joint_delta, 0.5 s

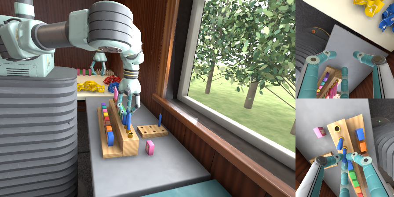R joints 107 50 -113 121 -113 90 93, 418 -235 153, 0 0 -100, -63 77 0, 8, tips 0 -12 146, 10 6 146, -11 6 146. L joints 104 78 -97 122 -122 116 63, 364 398 203, 0 0 -100, 54 84 0, 49, tips 0 33 146, 28 -17 147, -28 -17 147. Torso joints 330. Base. Camera 230 -884 427, 37 88 -29, 93 -36 11

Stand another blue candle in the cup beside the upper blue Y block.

R499500500500499500500516t500492500i507504500m494503500 L500500500500500500500501t500500500i500500500m500500500 B500500500
